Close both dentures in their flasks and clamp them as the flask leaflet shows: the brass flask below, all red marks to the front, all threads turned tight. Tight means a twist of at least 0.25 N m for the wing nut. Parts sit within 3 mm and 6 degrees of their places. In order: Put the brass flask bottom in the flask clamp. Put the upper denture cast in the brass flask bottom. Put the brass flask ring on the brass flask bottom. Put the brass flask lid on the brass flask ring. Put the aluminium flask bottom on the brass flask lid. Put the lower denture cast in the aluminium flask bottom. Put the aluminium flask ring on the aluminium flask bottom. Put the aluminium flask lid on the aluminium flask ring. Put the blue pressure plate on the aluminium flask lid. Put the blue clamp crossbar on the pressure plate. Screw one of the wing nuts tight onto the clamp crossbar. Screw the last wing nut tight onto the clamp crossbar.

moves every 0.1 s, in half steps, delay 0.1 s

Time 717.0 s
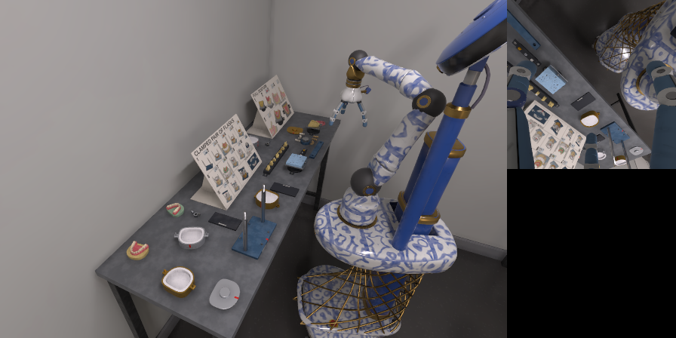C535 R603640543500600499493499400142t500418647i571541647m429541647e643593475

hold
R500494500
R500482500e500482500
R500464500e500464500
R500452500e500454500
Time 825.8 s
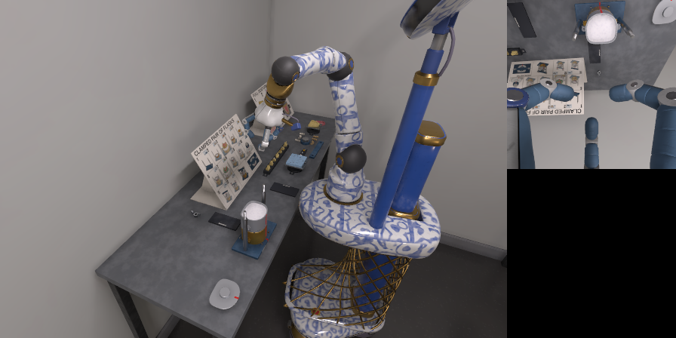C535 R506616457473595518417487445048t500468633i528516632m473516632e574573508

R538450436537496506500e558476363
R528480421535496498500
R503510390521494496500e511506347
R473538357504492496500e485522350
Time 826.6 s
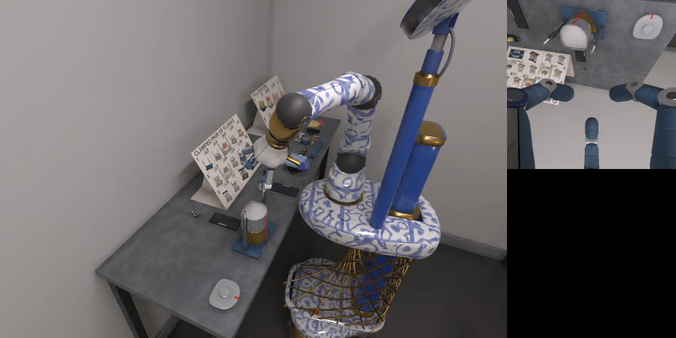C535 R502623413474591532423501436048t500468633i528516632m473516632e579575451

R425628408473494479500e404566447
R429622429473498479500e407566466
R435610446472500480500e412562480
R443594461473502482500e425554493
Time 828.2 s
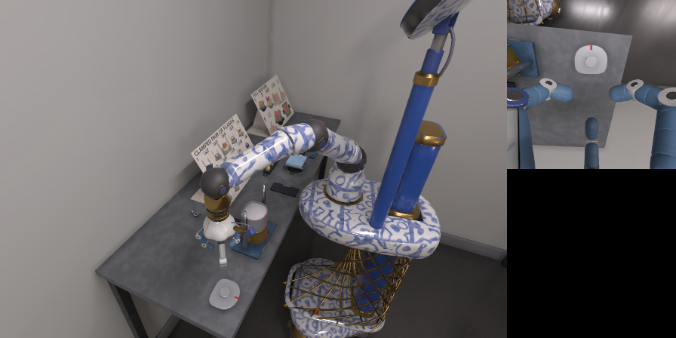C535 R478672388500600500424500436048t500468633i528516632m473516632e543602437

R500618500
R500622500
R500610500
R501590501
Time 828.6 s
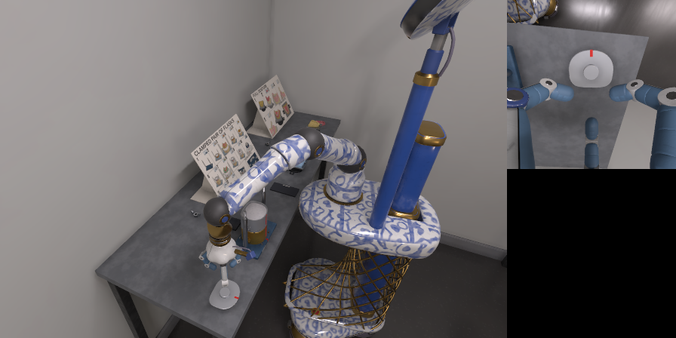C535 R478696388501600500424500435048t500468633i528516632m473516632e540607435

R501564501
R500538500
R500518500
hold
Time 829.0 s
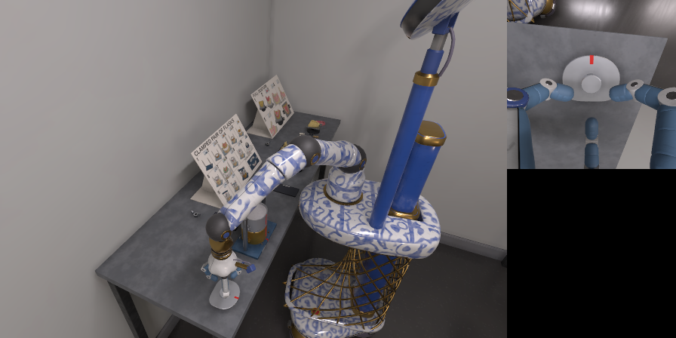C535 R478708388500600500424500435048t500468633i528516632m473516632e538612433

hold
hold
R497516503501502501500
R494536503
R494554503500502500500
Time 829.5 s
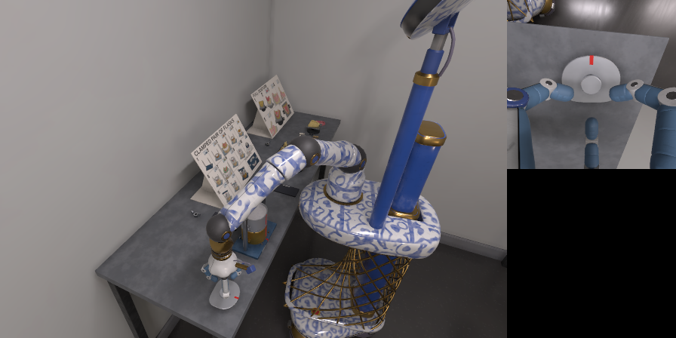C535 R478710388500600500423500436048t500468633i528516632m473516632e537613432

R496558501
R499550501
R500536500
R500518500
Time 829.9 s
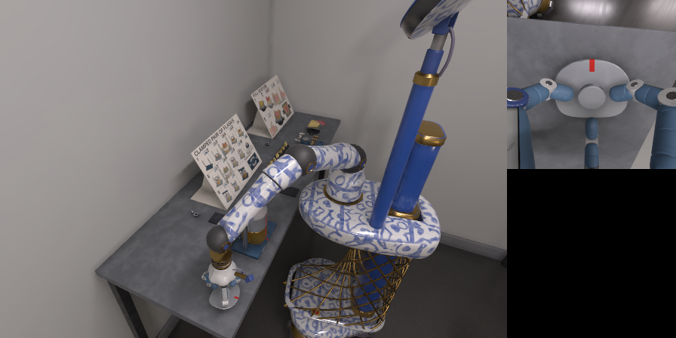C535 R477721389500600500423500437048t500468633i528516632m473516632e535620431

hold
R500502500t500502500i498499500m502498500
Rt500508500i493496500m507496500
Rt500511500i490494500m510494500
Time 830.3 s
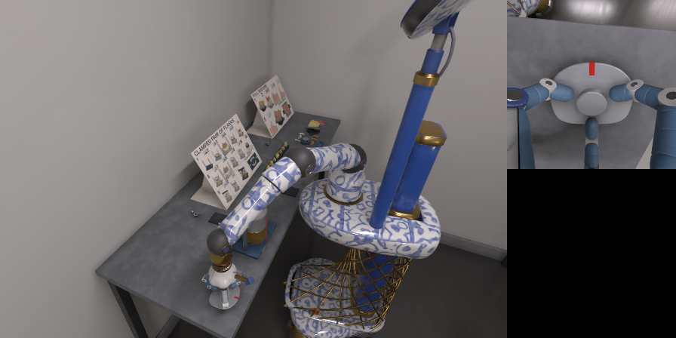C535 R477723389500600500423500437047t500468632i528516632m473516632e534621431

Rt500510501i490494501m510494501
Rt500504501
Rt500504497i493496496m505497496
Rt500510492i486492488m513493489
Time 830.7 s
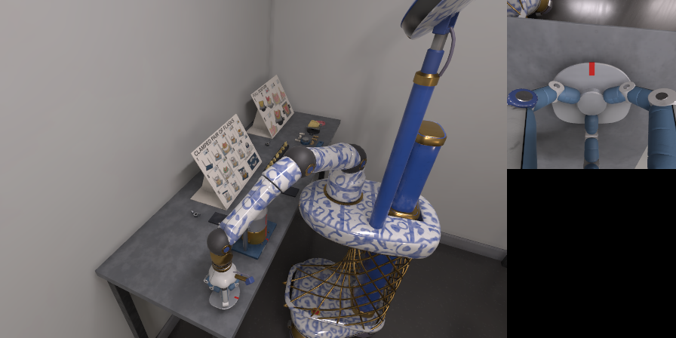C535 R477722389500600500423500436031t500476634i521512634m480511634e535621431

Rt500515489i480489483m519490483
Rt500514491i481489485m518490486
Rt500512493i484490488m516491489
Rt500509495i488492492m512493492
hold
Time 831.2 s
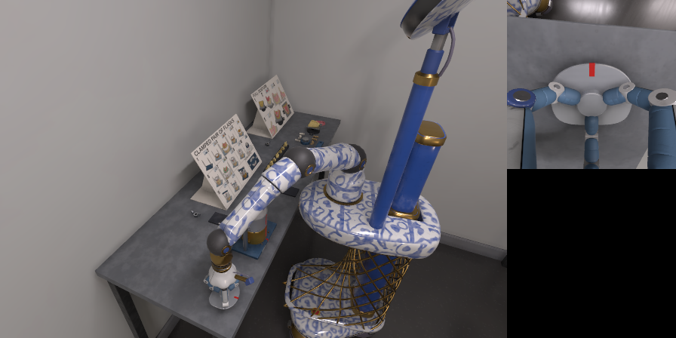C535 R477723389500600500423500436030t500477631i520512632m481511631e534621431

hold
R500480500
R501454501
R503416503i486492491
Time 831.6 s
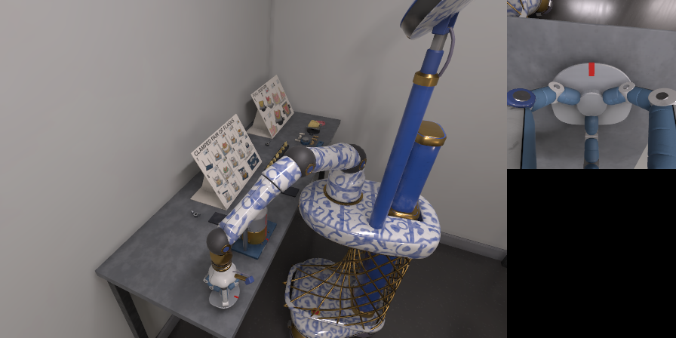C535 R477721389500600500423500437030t500477632i520512632m481511631e535620431

R507388507i487492492
R521376518t500511494i485491490m513492491
R537378531t500512493i484490488m515491489e552410530
R554386545500502500500t500514492i482489487m517490487e564402538
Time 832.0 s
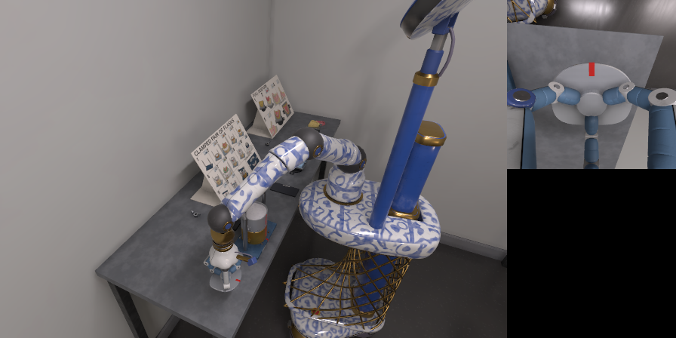C535 R480699391499600500423499437030t500477632i520512632m481511631e540607435

R567398555
R574404562501502499500
R572408569503504497500
R564416580
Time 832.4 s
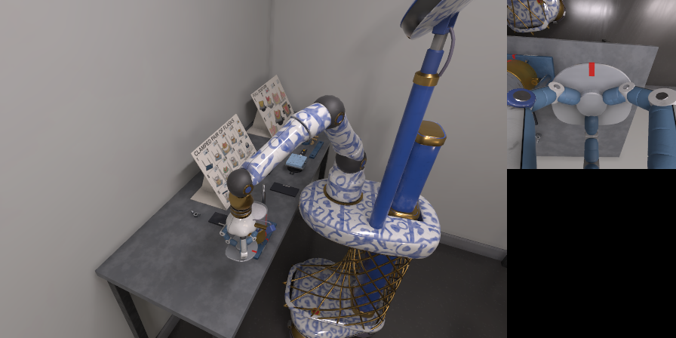C535 R493678402499600499422498438030t500477632i520512632m481511631e554587445

R555426595501504499500
R539446612
R522464626501504499500
R505484632
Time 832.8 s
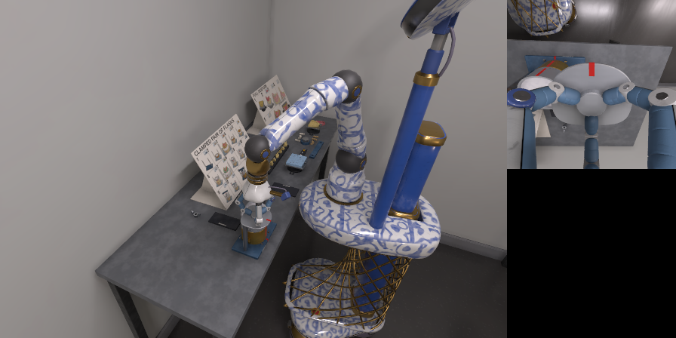C535 R503664423499600499420499440030t500477632i520512632m481511631e568574461

R492504627503504497500
R489534608
R490562583503502500500
R494584551
